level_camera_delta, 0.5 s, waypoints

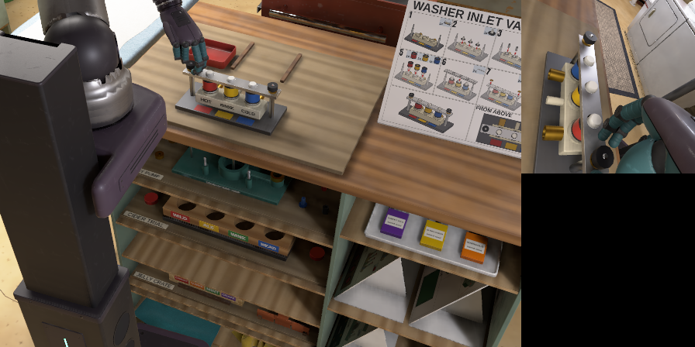R -138 857 1294, 0 100 0, 61 0 -79, 33, tips 15 22 124, 24 70 125, 6 70 125, -10 42 60, -22 41 54. Base. Camera 1856, 2 68 73, 100 -3 0

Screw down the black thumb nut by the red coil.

R501499501499352500497t500502500i500499500m500499500r500497505l501498505 B500500500
